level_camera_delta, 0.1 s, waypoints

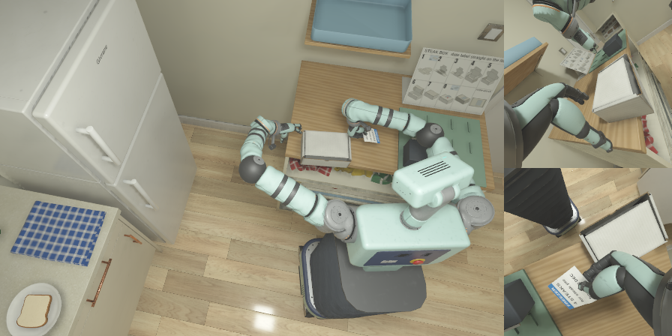R 472 1196 743, 82 56 10, -55 83 -7, 0, tips 13 35 103, 18 42 104, 3 41 105. L 159 1225 753, 24 97 10, -88 26 -40, 80, tips 13 7 104, 18 -85 105, 3 -86 105. Base. Camera 2250, -1 90 44, 100 1 0

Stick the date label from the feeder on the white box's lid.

R460500490500464501501t504530482i498479488m502485490 L501500500500501500499t500499500i500500500m500500500 B500500500
